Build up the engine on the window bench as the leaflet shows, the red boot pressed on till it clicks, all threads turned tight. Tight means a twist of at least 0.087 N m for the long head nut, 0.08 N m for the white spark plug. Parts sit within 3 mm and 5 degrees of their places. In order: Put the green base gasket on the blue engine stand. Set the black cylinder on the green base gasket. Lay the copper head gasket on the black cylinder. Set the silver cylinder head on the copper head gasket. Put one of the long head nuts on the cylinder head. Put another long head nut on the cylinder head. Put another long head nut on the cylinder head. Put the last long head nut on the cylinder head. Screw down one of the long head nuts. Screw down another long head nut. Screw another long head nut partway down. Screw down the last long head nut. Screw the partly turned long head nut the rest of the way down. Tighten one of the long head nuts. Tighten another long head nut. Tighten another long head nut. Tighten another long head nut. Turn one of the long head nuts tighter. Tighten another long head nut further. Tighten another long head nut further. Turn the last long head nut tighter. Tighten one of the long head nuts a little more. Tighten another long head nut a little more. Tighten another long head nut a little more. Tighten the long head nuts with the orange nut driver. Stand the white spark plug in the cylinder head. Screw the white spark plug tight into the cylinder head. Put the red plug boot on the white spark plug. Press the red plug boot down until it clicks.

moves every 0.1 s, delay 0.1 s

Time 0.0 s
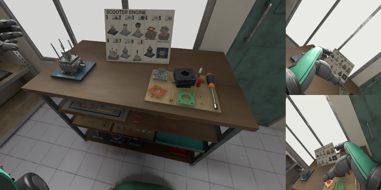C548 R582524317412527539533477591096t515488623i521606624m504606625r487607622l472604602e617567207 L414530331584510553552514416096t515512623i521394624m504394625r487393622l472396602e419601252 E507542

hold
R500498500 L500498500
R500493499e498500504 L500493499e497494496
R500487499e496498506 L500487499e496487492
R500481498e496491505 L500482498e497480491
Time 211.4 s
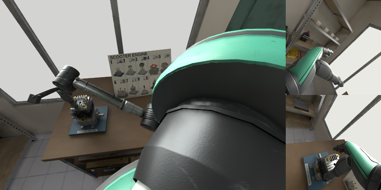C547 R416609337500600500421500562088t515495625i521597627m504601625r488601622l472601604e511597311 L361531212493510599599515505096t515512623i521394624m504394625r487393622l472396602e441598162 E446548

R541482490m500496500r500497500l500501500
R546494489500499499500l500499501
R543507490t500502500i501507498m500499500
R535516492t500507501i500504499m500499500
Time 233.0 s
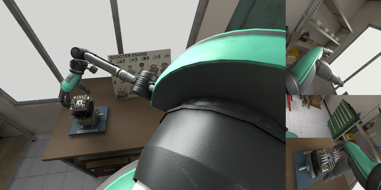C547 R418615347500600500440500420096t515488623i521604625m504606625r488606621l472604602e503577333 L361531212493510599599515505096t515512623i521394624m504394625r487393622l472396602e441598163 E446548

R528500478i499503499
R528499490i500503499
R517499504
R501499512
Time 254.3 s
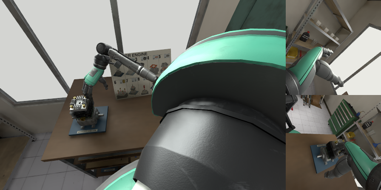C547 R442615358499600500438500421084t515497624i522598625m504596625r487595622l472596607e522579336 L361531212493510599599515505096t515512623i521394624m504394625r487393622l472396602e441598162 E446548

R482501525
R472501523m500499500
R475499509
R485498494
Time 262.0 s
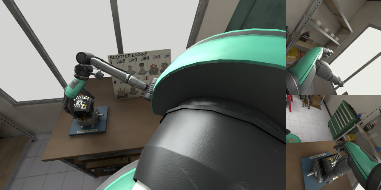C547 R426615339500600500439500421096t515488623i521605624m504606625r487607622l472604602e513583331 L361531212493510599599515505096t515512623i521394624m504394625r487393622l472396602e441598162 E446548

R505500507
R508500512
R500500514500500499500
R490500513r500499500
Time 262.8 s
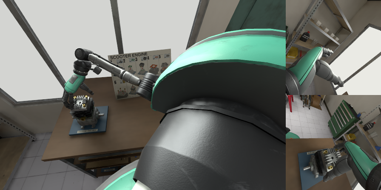C547 R422615348501600499440500420096t515488623i523607624m504608625r488606622l472604602e507579333 L361531212493510599599515505096t515512623i521394624m504394625r487393622l472396602e441598163 E446548

R488499498m500499501r500501500
R498500484
R515500476
R528499476
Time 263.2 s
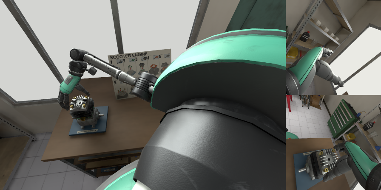C547 R419616344501600500440500420096t515488623i521606624m504606626r488607622l472604602e503578331 L361531212493510599599514505096t515512623i521394624m504394625r487393622l472396602e442598162 E446548

R523499484
hold
hold
hold
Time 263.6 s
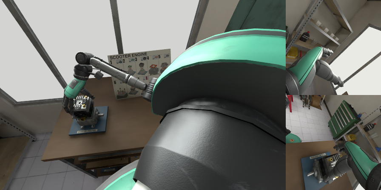C547 R426615339500600500439500421096t515488623i521605624m504606626r488607622l472604602e512583331 L361531212493510599599515505096t515512623i521394624m504394625r487393622l472396602e441598163 E446548

hold
hold
R499490499
R496481499499502501500
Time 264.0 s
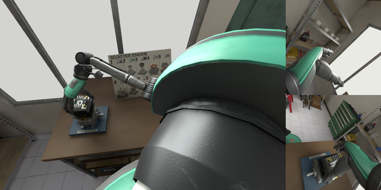C547 R426615339501600499439500420096t515488623i521605624m504606626r488607622l472604602e513583331 L361531212493510599599515505096t515512623i521394624m504394625r487393622l472396602e441598162 E446548

R492483499497506503500
R489490499495511505500
R486493499494513507500
R485494499494513507500
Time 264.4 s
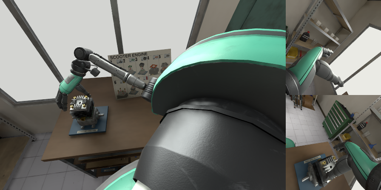C547 R422609338495600495431493428096t515488623i521605624m504606626r488607622l472604602e512583331 L361531212493510599599515505096t515512623i521394624m504394625r487393622l472396602e441598162 E446548

R485495499494512507500
R487497499495511506500
R491498499497508504500
R494498499498505503500
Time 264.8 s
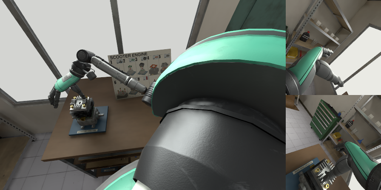C547 R415607338484598489421481442096t515488623i521605624m504606626r488607622l472604602e512586328 L361531212493510599599515505096t515512623i521394624m504394625r487393622l472396602e441598162 E446548

R497499499499503502500
hold
R500500500
hold
Ri500501500
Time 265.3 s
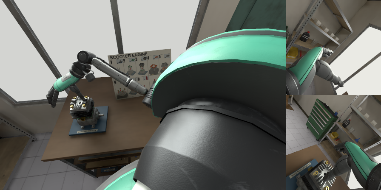C547 R414607337482598488419478445096t515488623i521605624m504606626r488607622l472604602e513587327 L361531212493510599599515505096t515512623i521394624m504394625r487393622l472396602e441598162 E446548

Rt517508502i501507497m500503499
Rt548538497i502517492m500515497r499507498l499502499
Rt560569480i505530480m500527492r498521491l496506496
Rt539590460i505531477m500536484r496526486l492513490
Rt498584454i504523480m500528483r496527481l491514487
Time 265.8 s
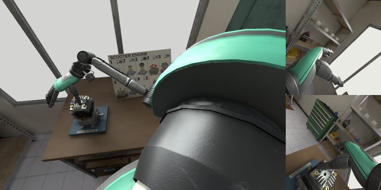C547 R414607337482598488419478445086t560519621i523620617m504621623r487615619l470606601e513587327 L361531212493510599599515505096t515512623i521394624m504394625r487393622l472396602e441598162 E446548

Rt479554468i502512488m500515489r497517486l492513486
Rt484520489i501504496m500509491r499506495l496505494
Rt494501502i497492508m500498502r500498502l498503496
Rt496486510i491461525m500457519r501478514l499495504
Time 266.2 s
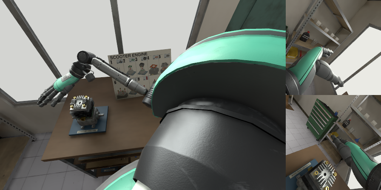C547 R414607337482598488419478445029t561601576i526641600m504649607r483641601l462619590e513587327 L361531212493510599599515505096t515512623i521394624m504394625r487393622l472396602e441598162 E446548

Rt487473512i491429527m501409506r504428513l505461514
Rt475461507i494420515m502403468r506406479l513428496
Rt468457496i499446502m502438454r506425453l515430468
Rt476470493i500477497r503468452l506459455
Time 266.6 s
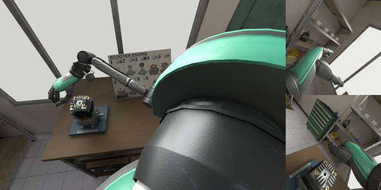C547 R414607337482598488419478445000t547577589i516577629m505564613r487572616l472579605e513587327 L361531212493510599599515505096t515512623i521394624m504394625r487393622l472396602e441598162 E446548

Rt486483494l505489472
Rt493494497i500498500m500499494r500500492
R500500500t497497498i500495499m500500495r500500497l501501496
R500505500t498498499i501494498l501501497
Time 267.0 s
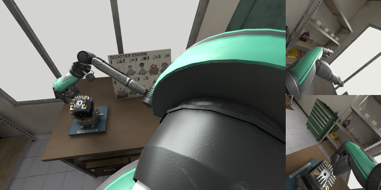C547 R414607337482598488419478445000t523547581i517554626m506543579r490540568l477538563e513587327 L361531212493510599599515505096t515512623i521394624m504394625r487393622l472396602e441598162 E446548

R500510500
R500509499
Ri500499500
Ri500501500
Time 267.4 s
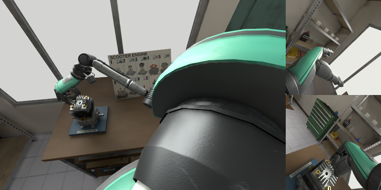C547 R414610337482598488419478445000t521545581i518547624m506544575r490540566l478539560e513588326 L361531212493510599599515505096t515512623i521394624m504394625r487393622l472396602e441598162 E446548

Ri500499500
Ri500499500
Ri500502501
Ri500501500
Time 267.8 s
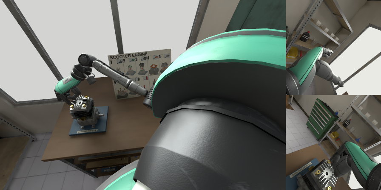C547 R414610337482598488419478445000t521544580i518547624m506544575r490540566l478539560e513588326 L361531212493510599599515505096t515512623i521394624m504394625r487393622l472396602e441598162 E446548

R500504500499499499500
R499508500
R499509500500500500500
R500508500i500499500
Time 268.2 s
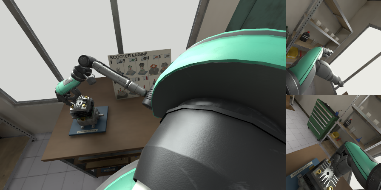C547 R413612337483598487420478445000t521544580i518547624m506544575r490540566l478539560e513588326 L361531212493510599599515505096t515512623i521394624m504394625r487393622l472396602e441598162 E446548

R500509500
R500513501
R501517501i499502501
R501521501i499503501
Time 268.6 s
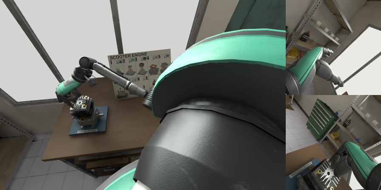C547 R413613338481597487420477445000t521544580i518546624m506544575r490540566l478539560e512589326 L361531212493510599599515505096t515512623i521394624m504394625r487393622l472396602e441598163 E446548

R501522501
hold
Ri499504501
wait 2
R500522501
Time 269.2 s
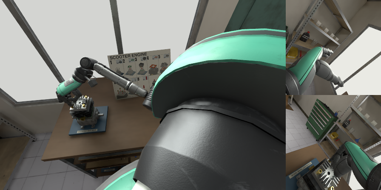C547 R412613338480597487420476445000t521544580i518546624m506544575r490540566l478539560e512589326 L361531212493510599599515505096t515512623i521394624m504394625r487393622l472396602e441598163 E446548

R500522501500502497500
R501523501500514496500
R502523501500527496500i499507502
R503523501500533497500i498508503
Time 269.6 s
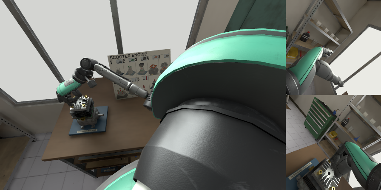C547 R412613338479597489416476452000t521544580i518545624m506544575r490540566l478539560e514590325 L361531212493510599599515505096t515512623i521394624m504394625r487393622l472396602e441598163 E446548

R502523501499534497500i499506502
R501523501499534497500i499506502
R501523501499535497500i499504501
R501523500499535496500i499503501
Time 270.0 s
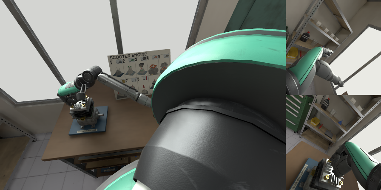C547 R413613338476597500403476498000t521544580i517549625m506544575r490540566l478539560e523597318 L361531212493510599599515505096t515512623i521394624m504394625r487393622l472396602e440598163 E446548

R501523500499534496500
R502523500498534496500e490512466
R501523500498535496500e490506480
R500523500498535496500i500502501e489500495
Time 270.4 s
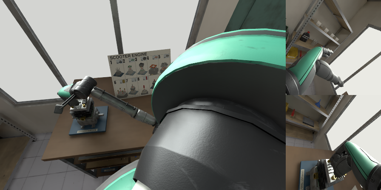C547 R413613338478597511415476546000t521544580i517549625m506544575r490540566l478539560e520603304 L361531212493510599599515505096t515512623i521394624m504394625r487393622l472396602e441598164 E446548

R500523501497535497500e485497503
R500523501497535497500i500501500e479494506
R499521501497533496500e476492509
R500515501498521496500e483491512
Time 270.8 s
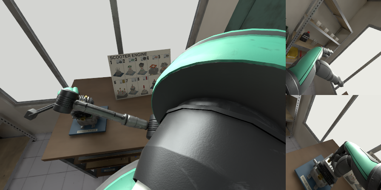C547 R413613337485597520449476582000t521544580i517549625m506544575r490540566l478539560e513602304 L361531212493510599599515505096t515512623i521394624m504394625r487393622l472396602e440598163 E446548

R501508502i499504501e493494509
R502501503i499504501
R502496502i500499500
R502491501i500498500e497497505
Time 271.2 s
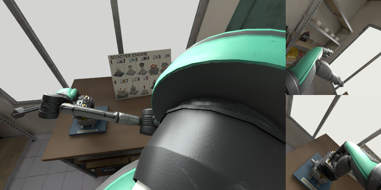C547 R414613337492597521464478591000t521544580i517550625m506544575r490540566l478539560e508599307 L361531212493510599599514505096t515512623i521394624m504394625r487393622l472396602e442598162 E446548

R501489500i500497499e497495508
R500493500i500497499e498496506
hold
Ri500501501
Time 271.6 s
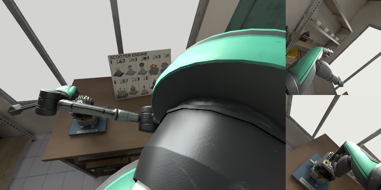C547 R414609337493598520464478591000t521544580i517547624m506544575r490540566l478539560e507597309 L361531212493510599599515505096t515512623i521394624m504394625r487393622l472396602e441598162 E446548

hold
R500499500500497500500
R500500501500483501500
R500500502500468501500i500499500
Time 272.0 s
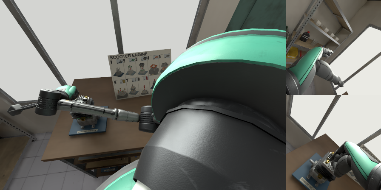C547 R414609337492598520463478590000t521544580i517548624m506544575r490540566l478539560e508597309 L361531212493510599599515505096t515512623i521394624m504394625r487393622l472396602e441598162 E446548

R501500502500460501500
R501499502500457501500i500499500e540487532
R500499502501457501500
R500499502501460501500i500501500
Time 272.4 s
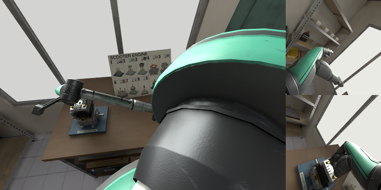C547 R414610337483598513421479558000t521544580i517547624m506544575r490540566l478539560e522595320 L361531212493510599599515505096t515512623i521394624m504394625r487393622l472396602e441598162 E446548

R500502502500475501500
R500506501499491501500
R500509499
R500509500i500502501
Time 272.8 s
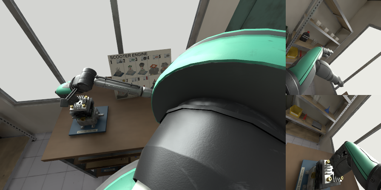C547 R414611337479598505406478525000t521544580i518546624m506544575r490540566l478539560e530589328 L361531212493510599599515505096t515512623i521394624m504394625r487393622l472396602e441598162 E446548

R500509500
R500511500
R500516500i499502501
R500520500500502499500
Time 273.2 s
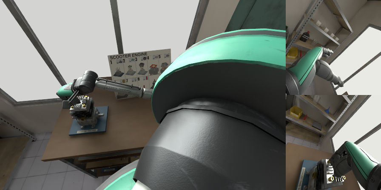C547 R413613337477597505406477525000t521544580i518546624m506544575r490540566l478539560e530589327 L361531212493510599599515505096t515512623i521394624m504394625r487393622l472396602e441598163 E446548

R501521500499513498500i499503501
R501521500498525496500
R501522500498531496500i499504501
R501522500498532496500
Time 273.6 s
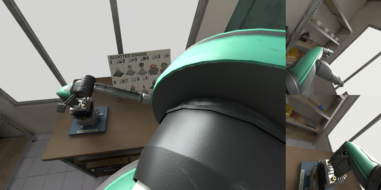C547 R413613338477597510412475541000t521544580i517546624m506544575r490540566l478539560e527594323 L361531212493510599599515505096t515512623i521394624m504394625r487393622l472396602e440598163 E446548

R501522501498533496500
R501522501497533496500i499503501
R501522501497533496500e472505477
R501521501498530496500e474498491
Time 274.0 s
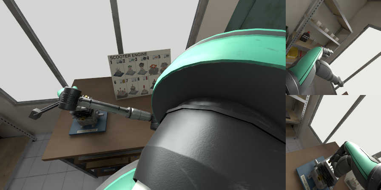C547 R413613337483597518441476577000t521544580i518546624m506544575r490540566l478539560e516600310 L361531212493510599599515505096t515512623i521394624m504394625r487393622l472396602e441598164 E446548

R501515502498519496500i499504501e483496500
R502508504498508497500e493497502
R503501504i499504501
R503496503
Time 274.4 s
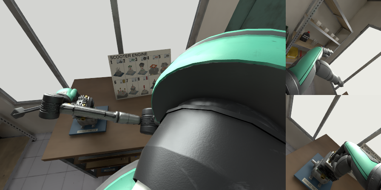C547 R413613337490597521465477591000t521544580i517546624m506544575r490540566l478539560e508598308 L361531212493510599599515505096t515512623i521394624m504394625r487393622l472396602e441598163 E446548

R502491502
R501488500i500502501
R500492499i500501500
hold
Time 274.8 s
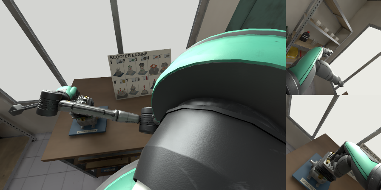C547 R414610337491598520465478591000t521544580i517547624m506544575r490540566l478539560e507598308 L361531212493510599599515505096t515512623i521394624m504394625r487393622l472396602e441598162 E446548

hold
hold
R503499504500488500500
R507497508500474500500
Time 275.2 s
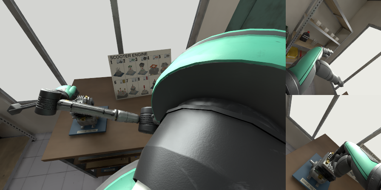C547 R414609337492598520465478591000t521544580i517548624m506544575r490540566l478539560e507598308 L361531212493510599599515505096t515512623i521394624m504394625r487393622l472396602e441598162 E446548

R510495512501466500500
R510494513501464500500
R510495513500462500500
R509497513500461500500e539476534
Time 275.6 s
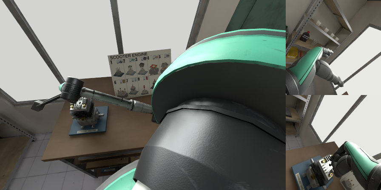C547 R417608341485598515429479567000t521544580i517548624m506544575r490540566l478539560e522596318 L361531212493510599599515505096t515512623i521394624m504394625r487393622l472396602e441598162 E446548

R508498513500461501500
R508499513500462501500
R509500514500462501500
R509501514500462500500e501480518
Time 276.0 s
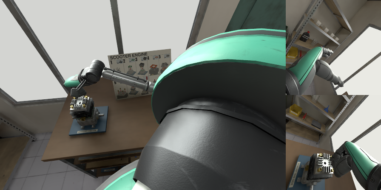C547 R421608346480598504404480517000t521544580i517548624m506544575r490540566l478539560e536585332 L361531212493510599599515505096t515512623i521394624m504394625r487393622l472396602e441598162 E446548

R508503515500463500500e488489511
R507504513500465501500
R505503510500470501500
R504502506500476500500
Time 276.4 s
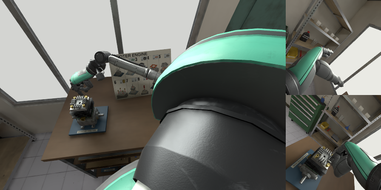C547 R425609351480598492409479465000t521544580i517548624m506544575r490540566l478539560e532578337 L361531212493510599599515505096t515512623i521394624m504394625r487393622l472396602e441598162 E446548

R503501503500486500500
hold
hold
R501505500
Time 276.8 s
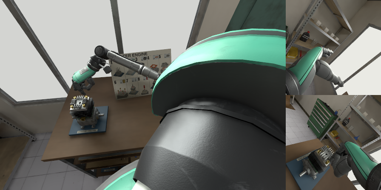C547 R426610353482598487419478445000t521544580i517548624m506544575r490540566l478539560e526577338 L361531212493510599599515505096t515512623i521394624m504394625r487393622l472396602e441598162 E446548

R501510500
R501511500
R500509500
R500509500i499503501
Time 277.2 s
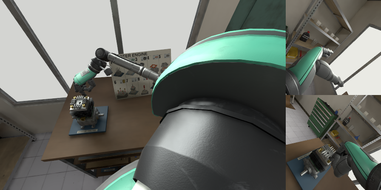C547 R426613353482598488419478445000t521544580i517548624m506544575r490540566l478539560e526578338 L361531212493510599599515505096t515512623i521394624m504394625r487393622l472396602e441598162 E446548

R500514500501500499500
R500518501
R501522501
R501523501i499504502
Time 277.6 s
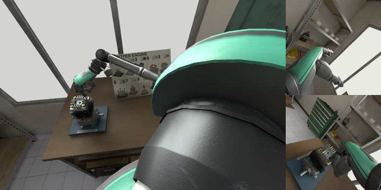C547 R425613354481597488420477445000t521544580i517547624m506544575r490540566l478539560e525578338 L361531212493510599599515505096t515512623i521394624m504394625r487393622l472396602e441598163 E446548

hold
Ri499503501
Ri500502500
hold
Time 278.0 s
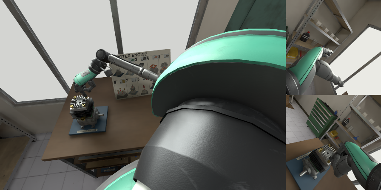C547 R425613354480597488420477445000t521544580i518546624m506544575r490540566l478539560e525578338 L361531212493510599599515505096t515512623i521394624m504394625r487393622l472396602e441598164 E446548

R501524502i499504501
R502524502500502497500i499507503
R503524502500514497500i499503501
R503524502500527497500i499505502
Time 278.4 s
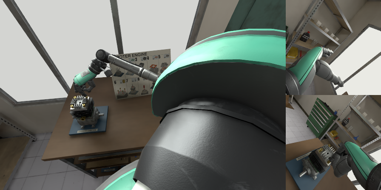C547 R425613354480597488419476446000t521544580i518545623m506544575r490540566l478539560e525579339 L361531212493509599599515505096t515512623i521394624m504394625r487393622l472396602e441598164 E446548

R503524502500533497500i500502500
R503523502500535498500i500500501
R503523501499534498500i499503501
R503523500499534498500i500499500
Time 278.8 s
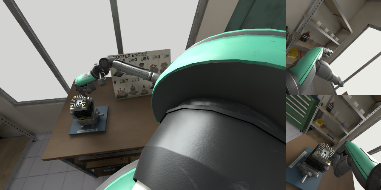C547 R425613354477597498404477487000t521544580i518545623m506544575r490540566l478539560e538580337 L361531212493509599599515505096t515512623i521394624m504394625r487393622l472396602e440598164 E446548

R503523500499534497500
R502523501498534498500i500502500
R501523501498535497500t500501500
R502523501498536497500i499504501
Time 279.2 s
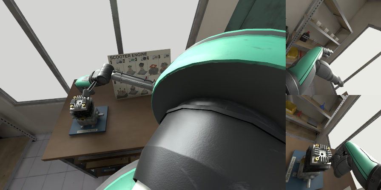C547 R426614353477597509410476535000t521543580i518543623m506544575r490540566l478539560e541587329 L361531212493510599599515505096t515512623i521394624m504394625r487393622l472396602e440598163 E446548

R502523501498536497500
R501524501498535497500i499505501
R501524502498535496500
R501523502498533496500i499506502
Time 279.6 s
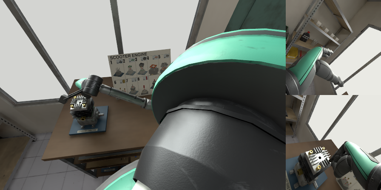C547 R426613353483597518439475575000t521543581i518543623m506544575r490540566l478539560e530598316 L361531212493509599599515505096t515512623i521394624m504394625r487393622l472396602e441598164 E446548

R501517503498522496500i498507502
R501509503
R501503504i498507502
R502497504
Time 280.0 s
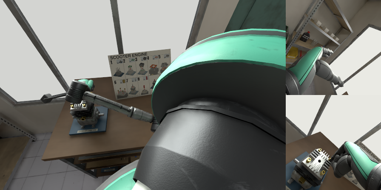C547 R426613352491597521465477591000t521543581i518544623m506544575r490540566l478539560e519601309 L361531212493510599599515505096t515512623i521394624m504394625r487393622l472396602e441598163 E446548

R502492502i498507502
R501490500i499504501
R500493499i500502501
R499497499
